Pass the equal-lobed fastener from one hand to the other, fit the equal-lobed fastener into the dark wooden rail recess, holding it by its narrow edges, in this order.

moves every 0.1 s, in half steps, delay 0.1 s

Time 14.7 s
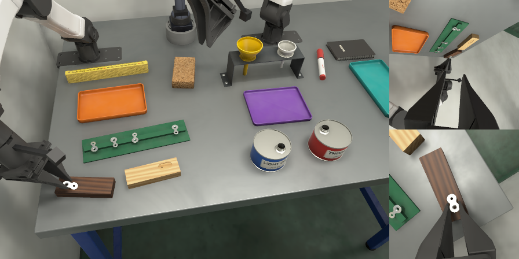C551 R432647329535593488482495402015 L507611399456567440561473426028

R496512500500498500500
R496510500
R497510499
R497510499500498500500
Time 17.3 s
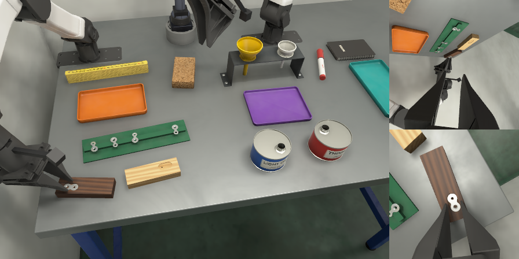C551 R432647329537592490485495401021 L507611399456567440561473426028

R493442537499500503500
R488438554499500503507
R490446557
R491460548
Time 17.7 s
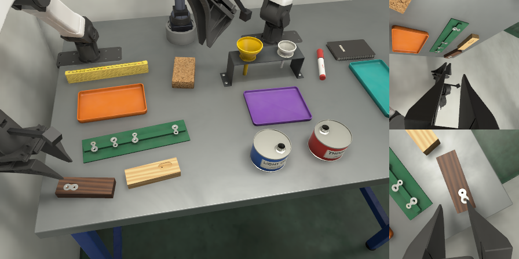C551 R432637335537592489485494401040 L507611399456567440561473426028

R494476530
R495490515
hold
hold
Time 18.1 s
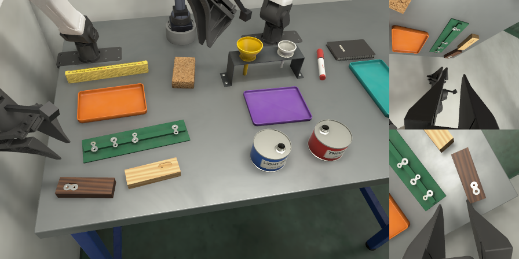C551 R431632341537592489485494401040 L507611399456567440561473426028

hold
hold
hold
hold
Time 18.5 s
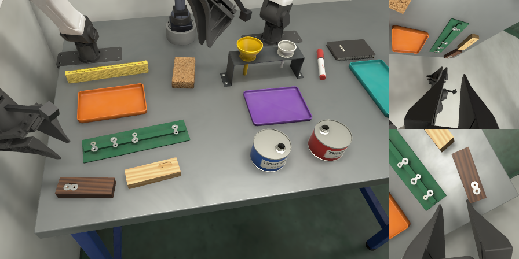C551 R431632341537592489485495401040 L507611399456567440561473426028

hold
hold
hold
hold
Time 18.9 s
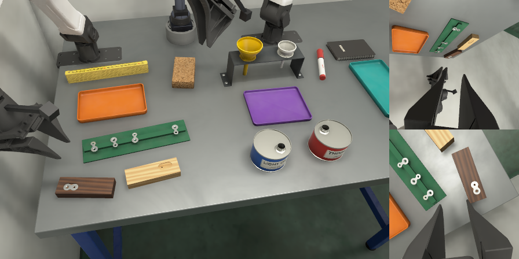C551 R431632341537592489485495401040 L507611399456567440561473426028

done
